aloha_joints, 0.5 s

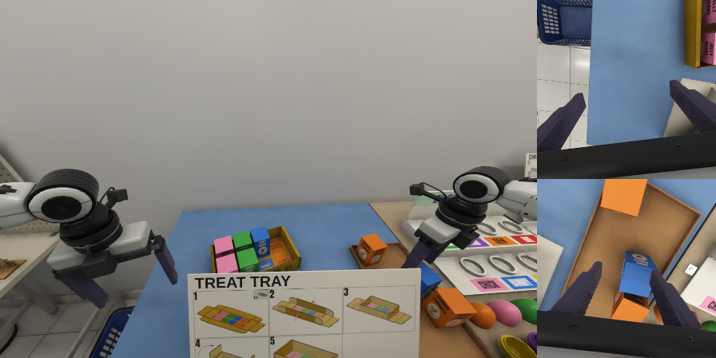R joints 88 71 -93 99 89 -85 6, 443 -404 926, 1 0 -100, 38 -93 0, 73. L joints 110 68 -111 126 95 -84 75, 362 286 962, 0 0 -100, 34 -94 0, 128. Torso joints 388. Base. Camera 159 0 1378, 84 0 -54, 0 -100 0
[1.920, 1.192, -1.937, 2.191, 1.652, -1.461, 1.317, 1.00, 1.541, 1.243, -1.623, 1.735, 1.548, -1.488, 0.105, 0.57, 0.388, 0.000, 0.000, 0.000]

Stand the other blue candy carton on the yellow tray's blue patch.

[1.920, 1.191, -1.937, 2.192, 1.651, -1.462, 1.319, 1.00, 1.529, 1.301, -1.614, 1.712, 1.549, -1.488, 0.125, 0.57, 0.388, 0.000, 0.000, -0.001]
